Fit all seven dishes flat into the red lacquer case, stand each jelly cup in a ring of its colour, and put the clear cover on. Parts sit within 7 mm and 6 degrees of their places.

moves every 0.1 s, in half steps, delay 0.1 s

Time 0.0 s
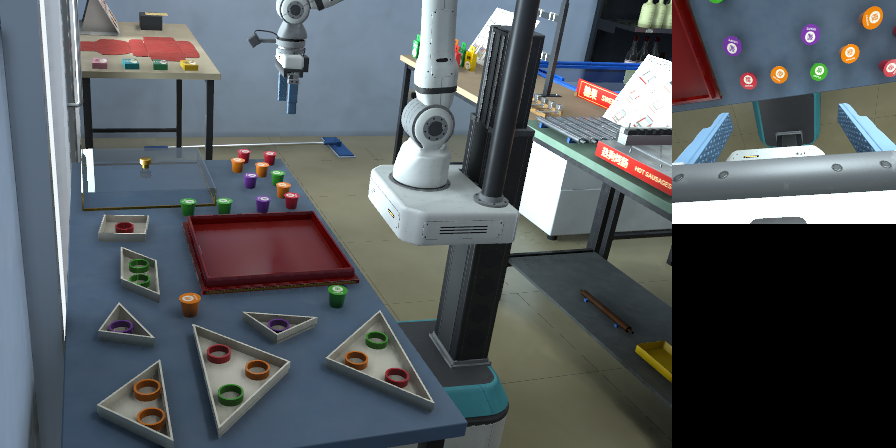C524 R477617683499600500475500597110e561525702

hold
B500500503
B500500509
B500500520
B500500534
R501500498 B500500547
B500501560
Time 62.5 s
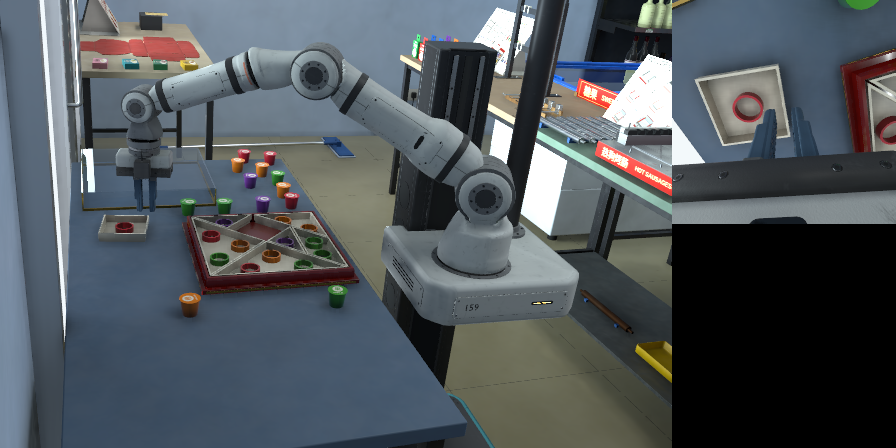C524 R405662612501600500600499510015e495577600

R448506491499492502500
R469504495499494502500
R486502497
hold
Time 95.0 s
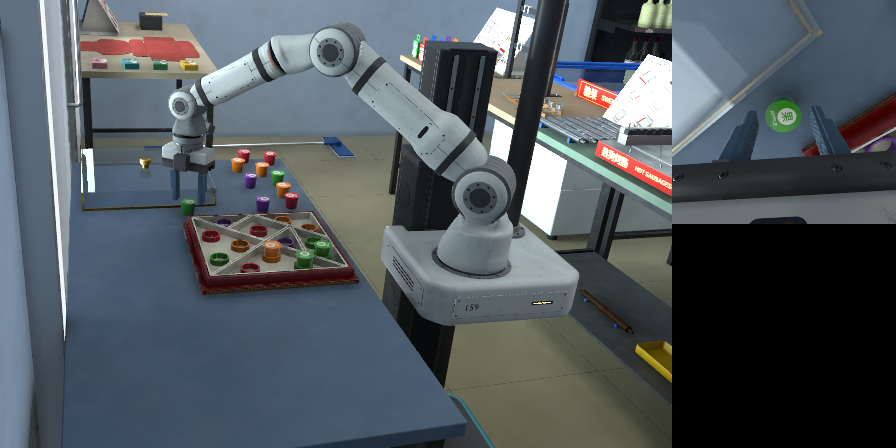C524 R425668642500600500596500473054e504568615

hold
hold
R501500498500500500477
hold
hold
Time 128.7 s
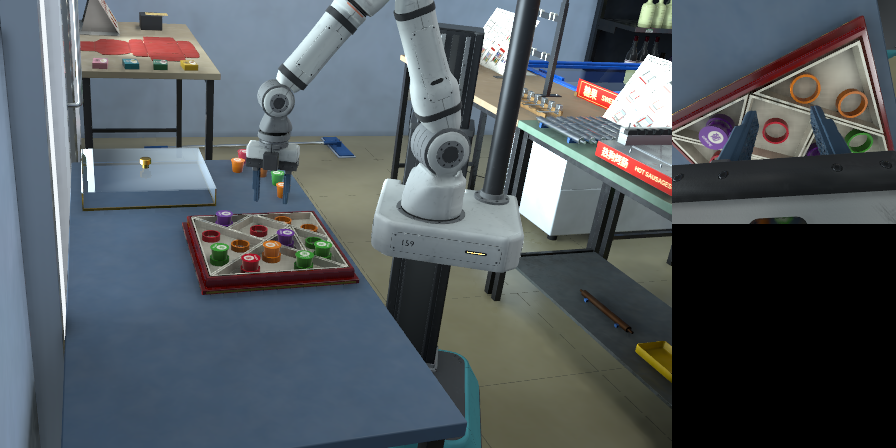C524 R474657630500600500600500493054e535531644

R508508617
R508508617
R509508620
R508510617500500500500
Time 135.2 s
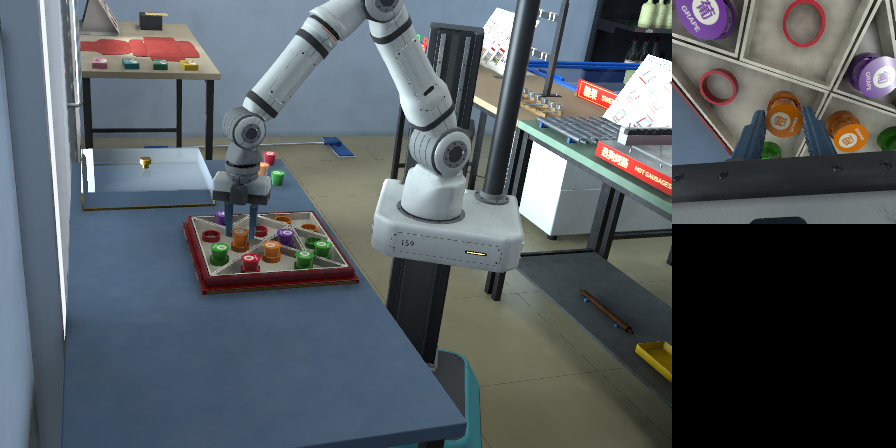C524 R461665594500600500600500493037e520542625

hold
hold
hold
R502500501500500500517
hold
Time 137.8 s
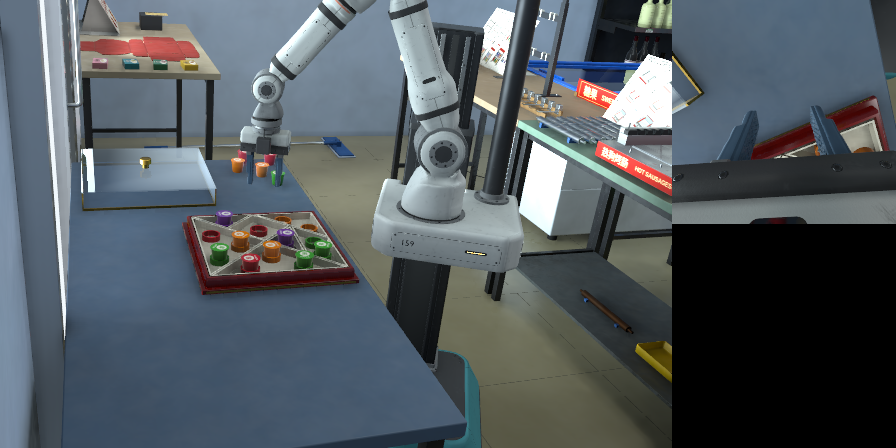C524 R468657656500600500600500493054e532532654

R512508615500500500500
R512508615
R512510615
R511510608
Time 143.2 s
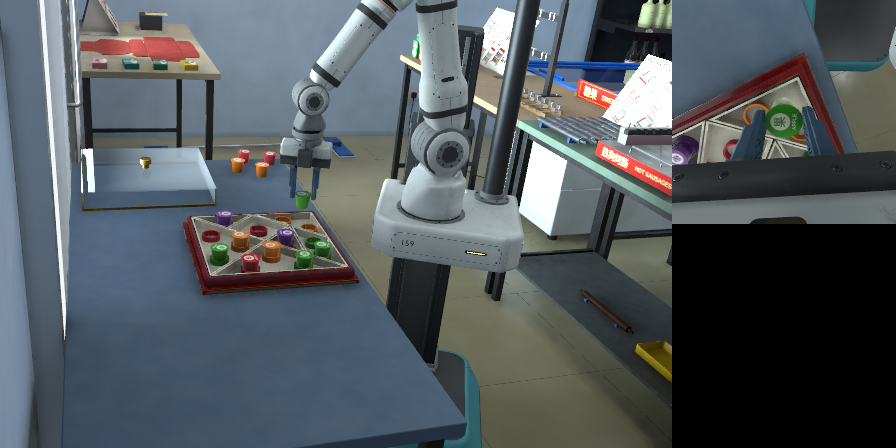C524 R492656632499600501600501494037e550527648

R529508393
R524508404
R521506418
R516506440
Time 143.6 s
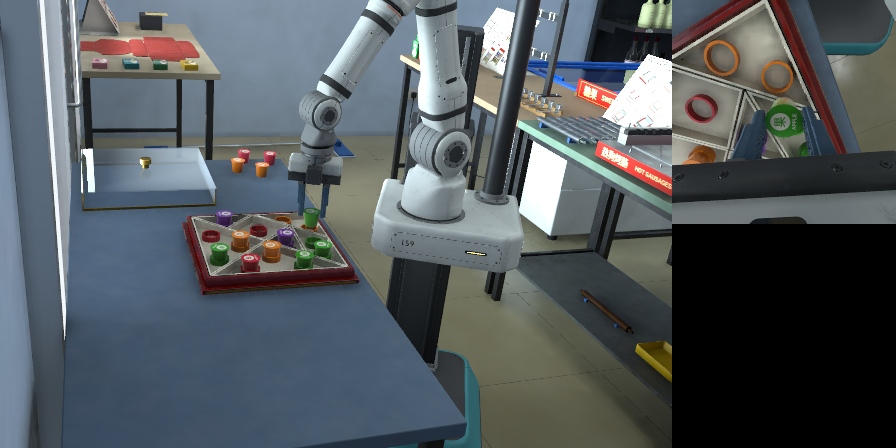C524 R498658611499600501600501494037e549527641

R512508461
R503504481
R499500493
hold
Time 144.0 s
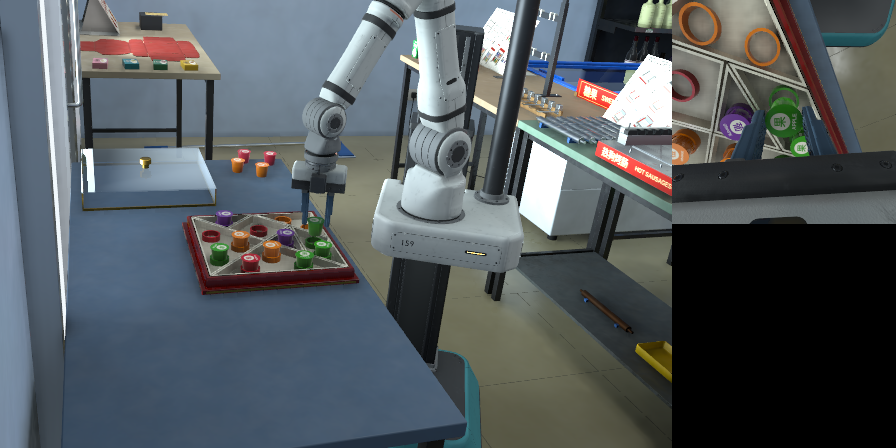C524 R500659604500600500600500494037e548528638

hold
R499512502
R499524502
R499530502
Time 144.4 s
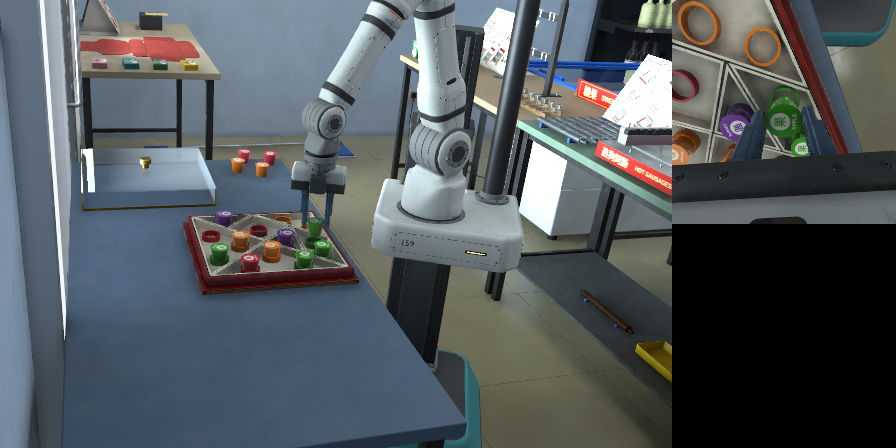C524 R500660605500600500600500494037e547528637

R500528500
R502522501
R500516500
hold
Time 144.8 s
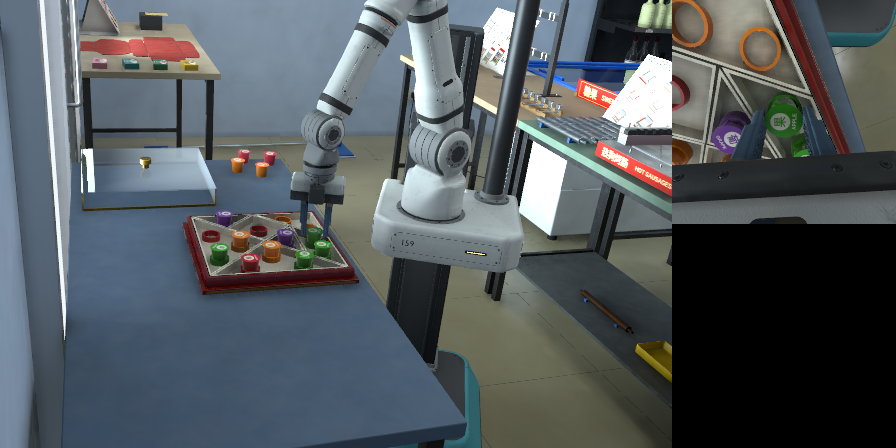C524 R499666605500600500600500494037e543530634

hold
R500502500500500500517
hold
hold
hold
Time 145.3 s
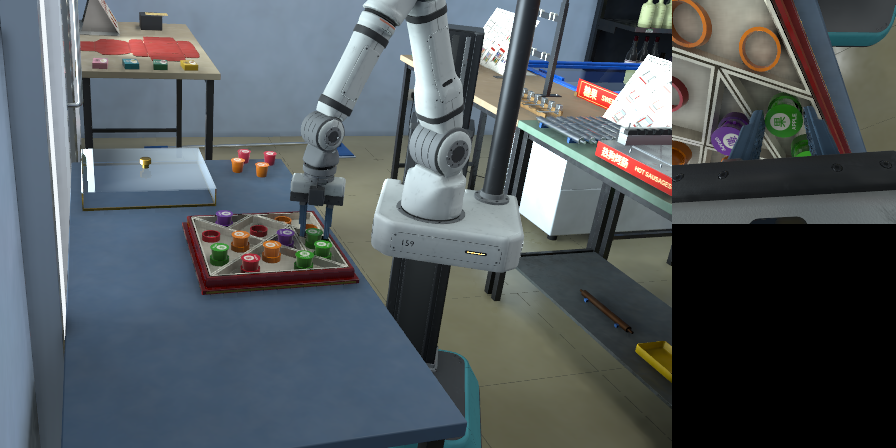C524 R499666605500600500600500494044e542530634

hold
hold
R500496500
R500484500
R500466504
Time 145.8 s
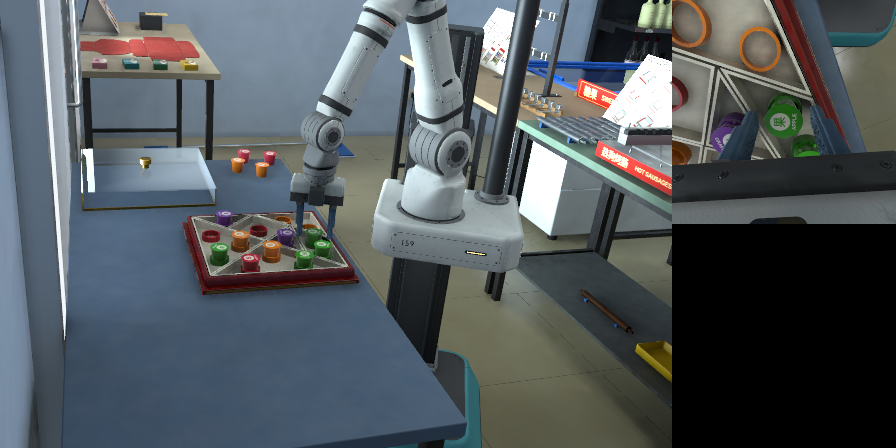C524 R499666605500600500600500494054e542530634

R495452518
R487448536
R477464565
R468484590
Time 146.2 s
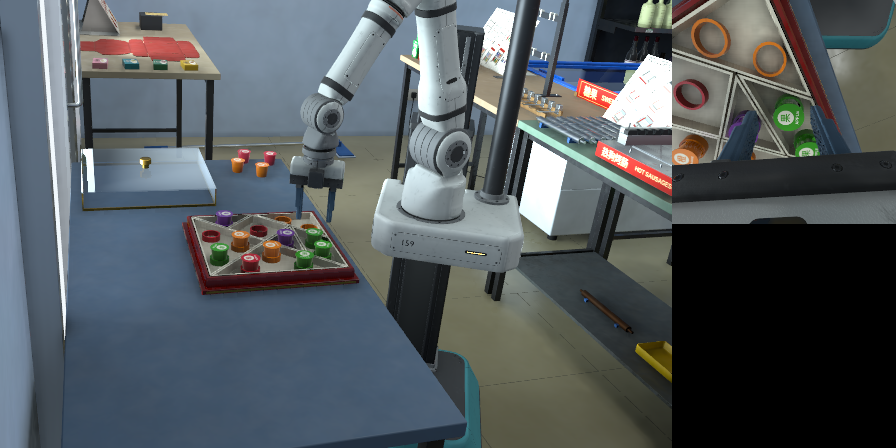C524 R498657610500600500600500494054e548527640

R464498603
R462502606
R463504607
R463506607
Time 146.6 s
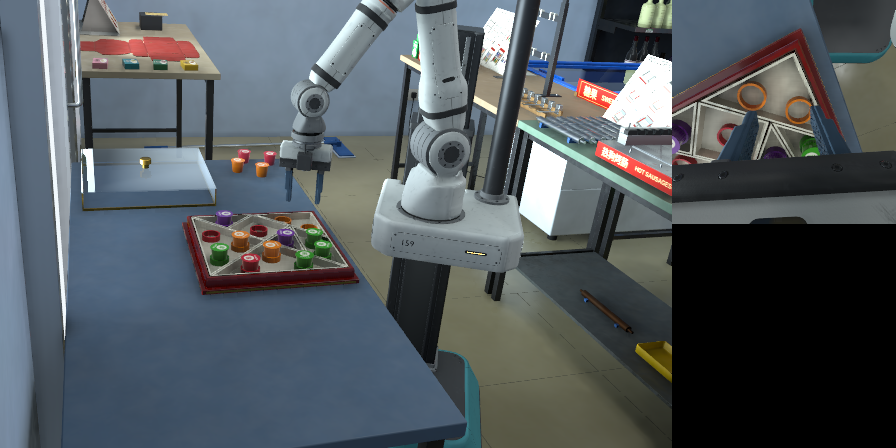C524 R491656630500600500600500494054e549527646

R464506606
R463504605
R462504606
R462506606
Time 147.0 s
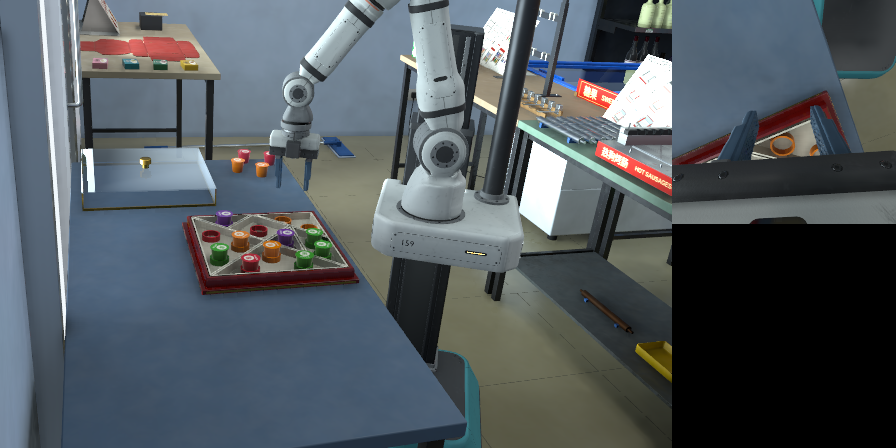C524 R483657651500600500600500494054e545527651

R462506606
R462508606
R463508607500500500500
R463508607
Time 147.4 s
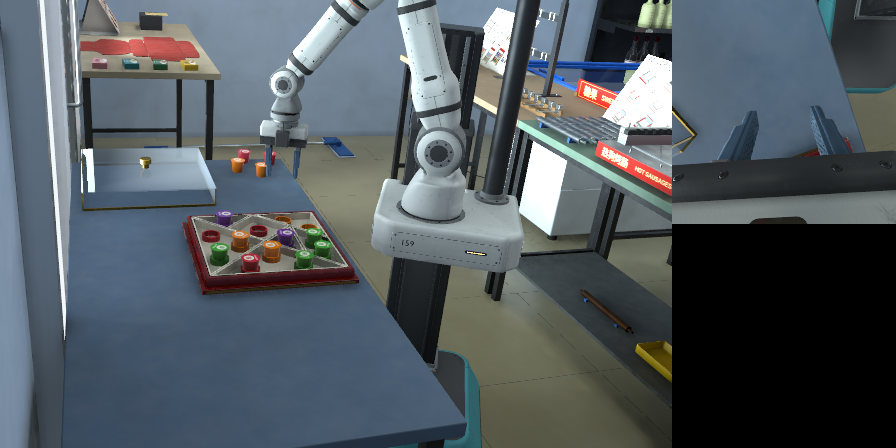C524 R476658673500600500600500494054e538530658

R462508606
R462508606
R462508606
R463508605
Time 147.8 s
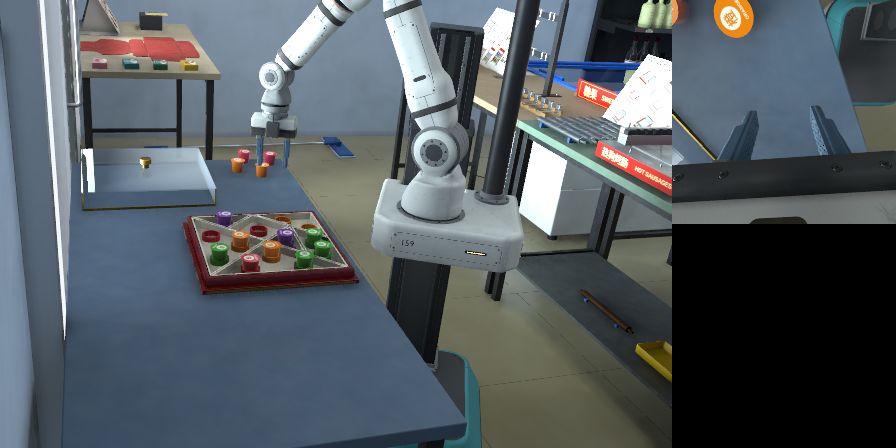C524 R469659694500600499600500494054e530534668

R466508593
R471508580
R480506559
R486504540
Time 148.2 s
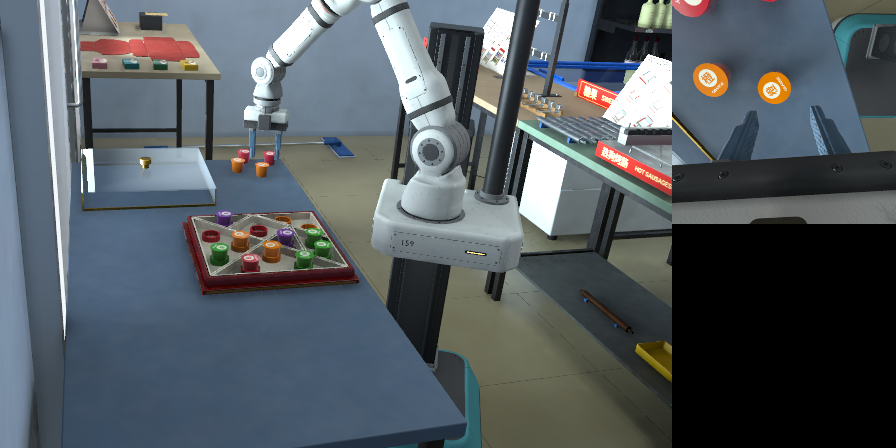C524 R462661712500600500600500494054e523539678

R491502520
hold
R500500500
hold
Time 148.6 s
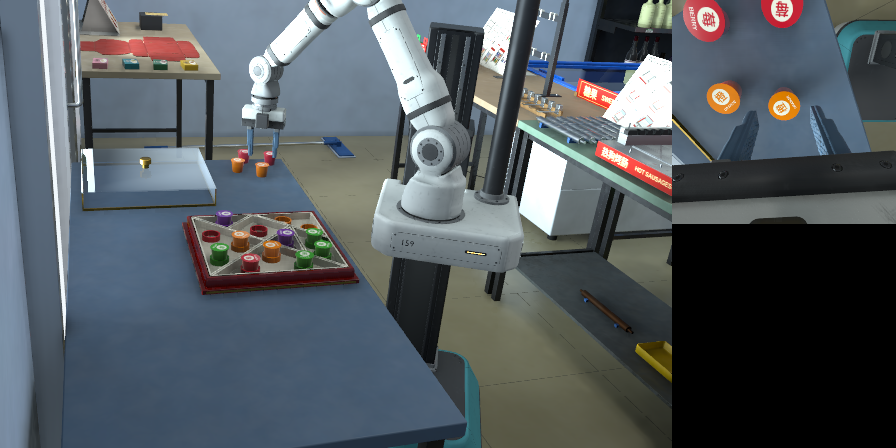C524 R461661716500600500600500494054e521541681

hold
R500512500
R502524501
R502534501
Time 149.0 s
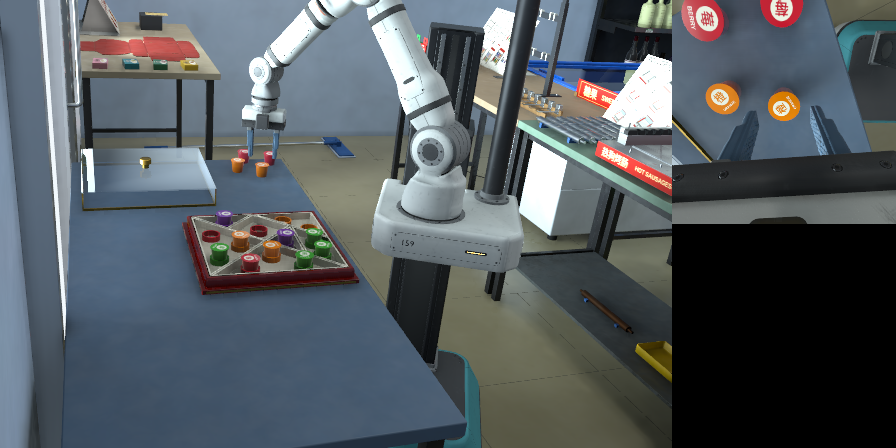C524 R461662716500600500600500494054e521541681

R502534501
R500528500
R500520500
R500510500
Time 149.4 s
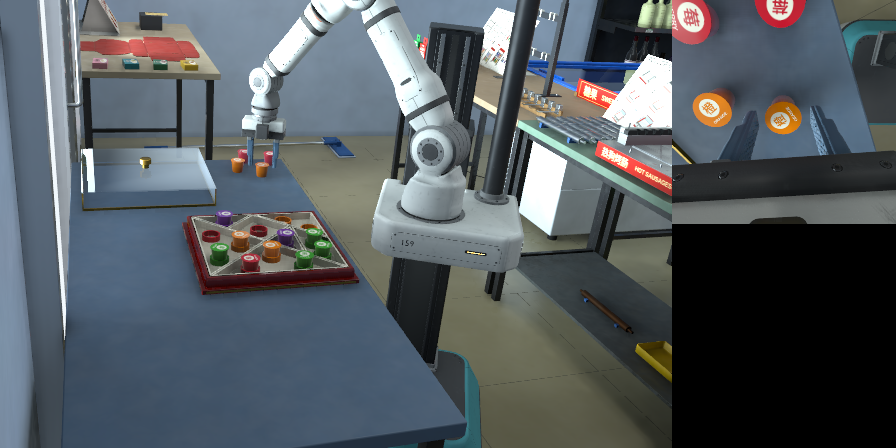C524 R461669716500600500600500494054e518544683

hold
hold
hold
R500500500500500500477
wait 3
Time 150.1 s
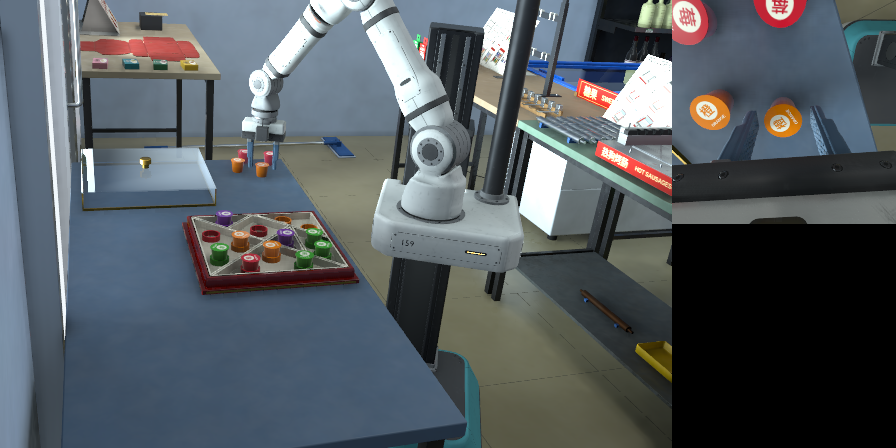C524 R461670716500600500600500494053e517545683

hold
hold
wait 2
R500494500
R500484500
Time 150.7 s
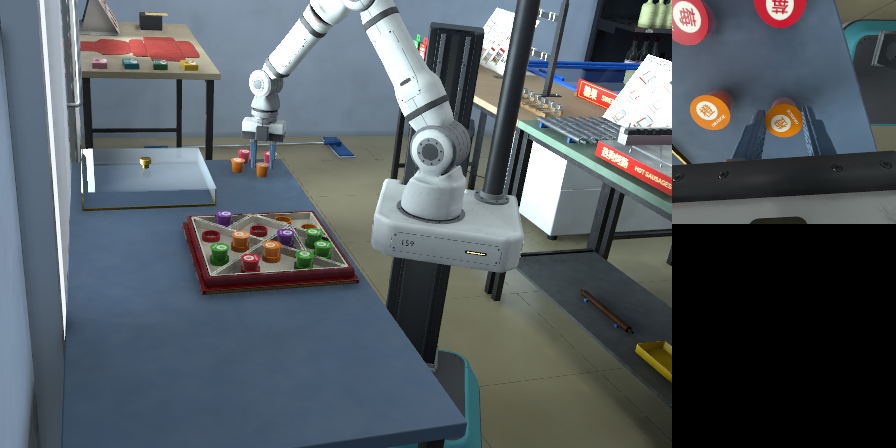C524 R461670716500600500600500494036e517545683

R499472497
R501458494
R508454477
R519458451
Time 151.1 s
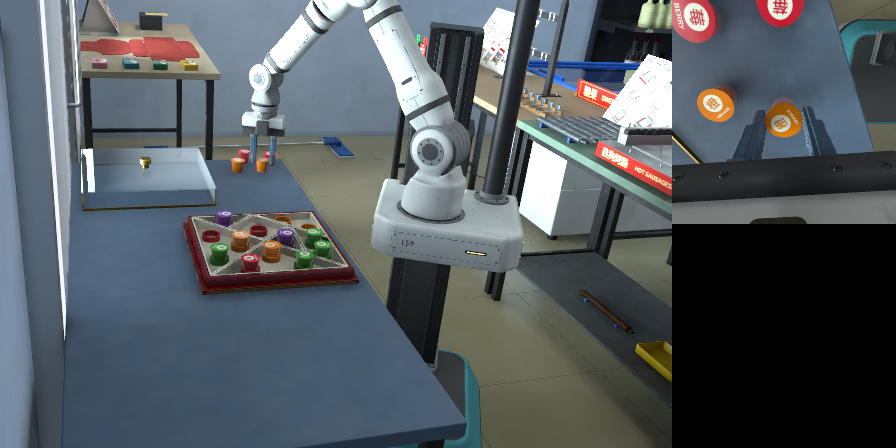C524 R461665716500600500600500494036e519542681

R530470423
R535482403
R540490394
R541494393
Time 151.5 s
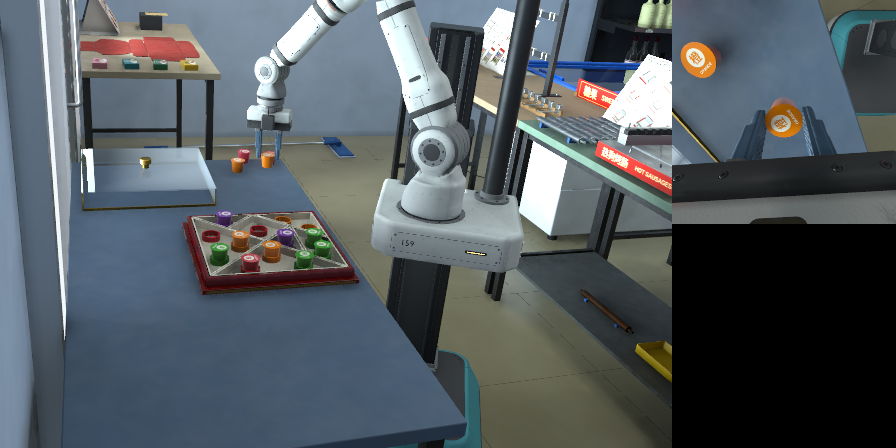C524 R466658702500600501600500494036e527536673

R541494393
R539494392
R539494392
R538494394
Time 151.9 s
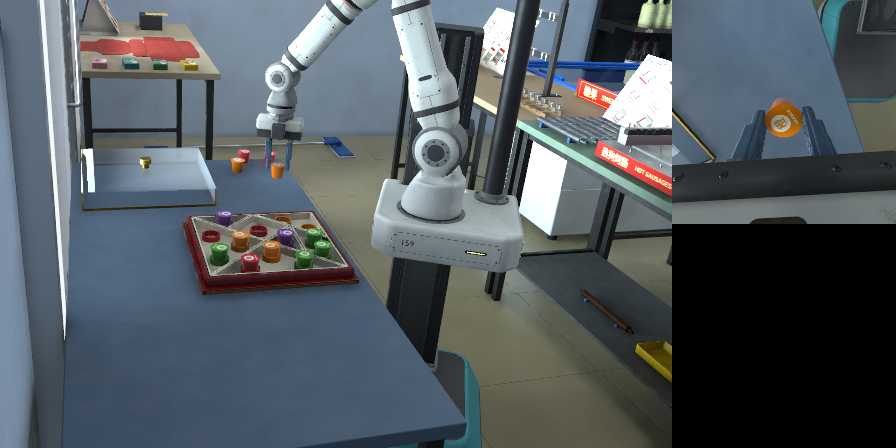C524 R474657680500600501600500494036e535531662

R538496394
R539496392
R541498393
R541502393
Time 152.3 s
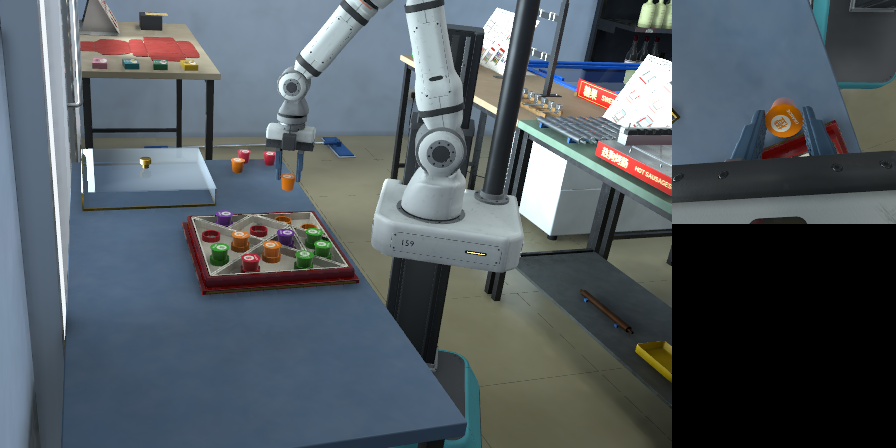C524 R482656659500600501600500494036e543528654

R539504392500500500500
R538506391
R536506399
R533506413
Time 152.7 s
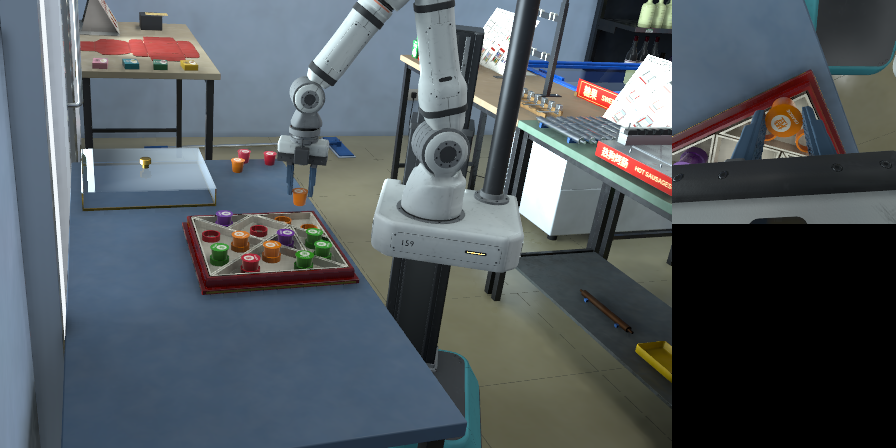C524 R490657637499600501600501494036e549527648

R525506432
R517508450
R509506471
hold
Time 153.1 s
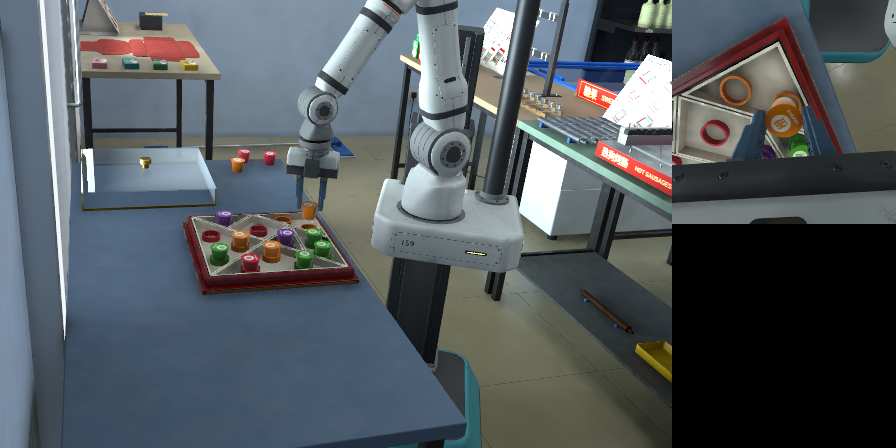C524 R496658623499600501600501494036e549527644

hold
R498500499
hold
R500502500
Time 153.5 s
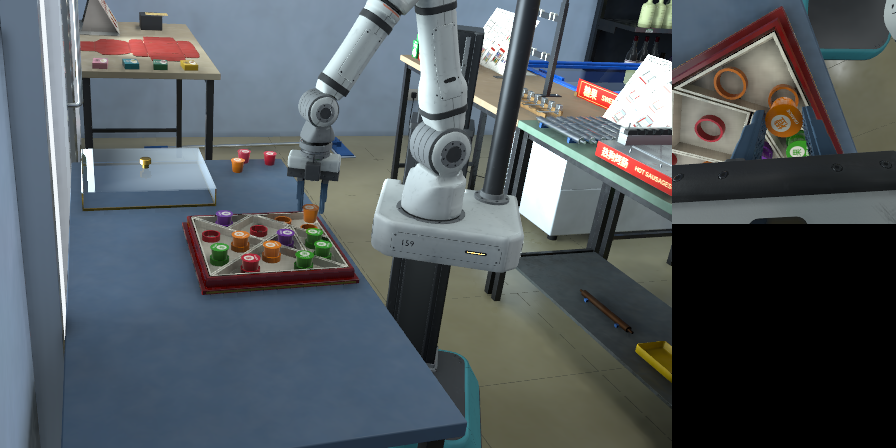C524 R496659621500600500600500494036e549527644

R499510502
R499522502
R499528502
R499528502
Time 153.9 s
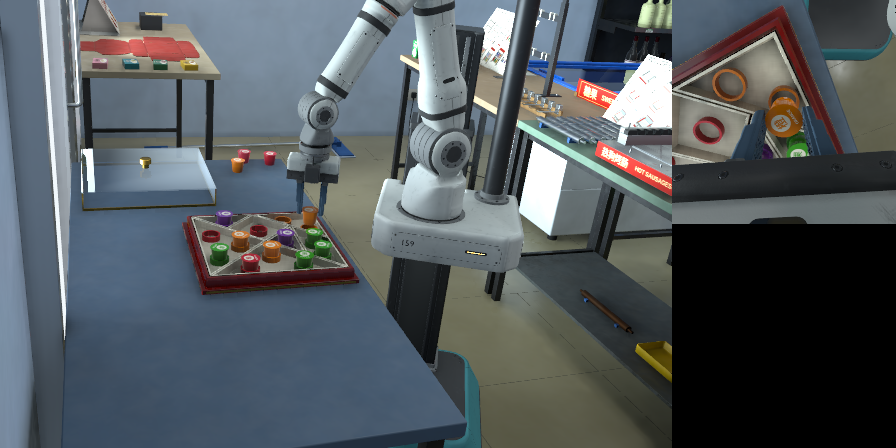C524 R496661621500600500600500494036e547527643

R500522500
R500516500
R500508500
hold
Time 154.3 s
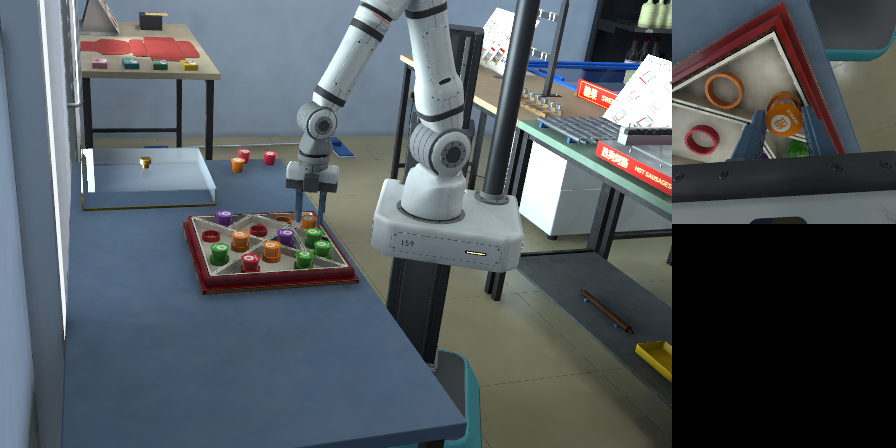C524 R496666621500600500600500494036e542529641

hold
R500502500500500500517
hold
hold
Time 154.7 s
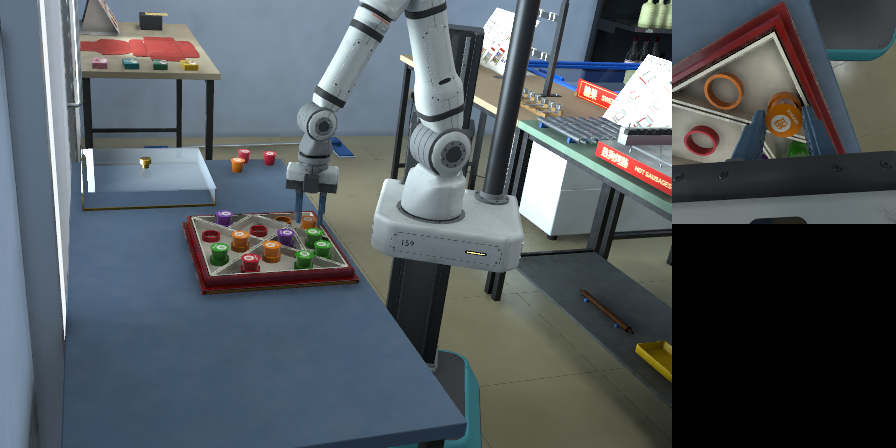C524 R496666621499600500600501494037e542529641

R500500500
hold
hold
R500492500
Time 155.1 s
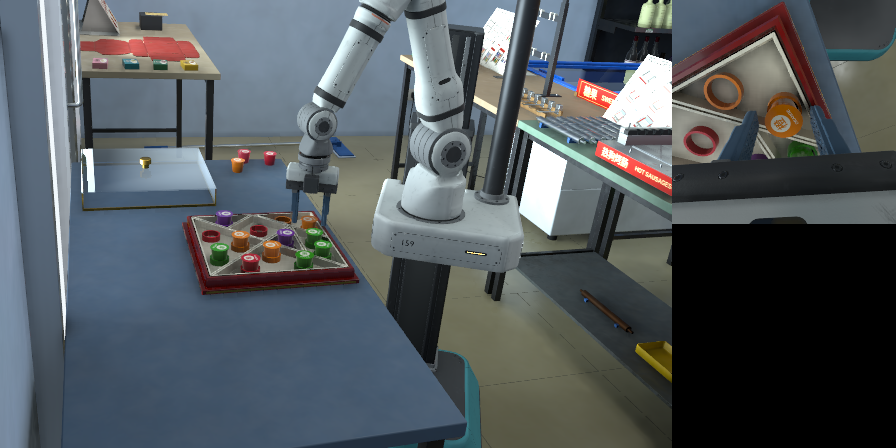C524 R496666621499600500600501494053e542529641

R500476500
R495458509
R487448525
R473456551
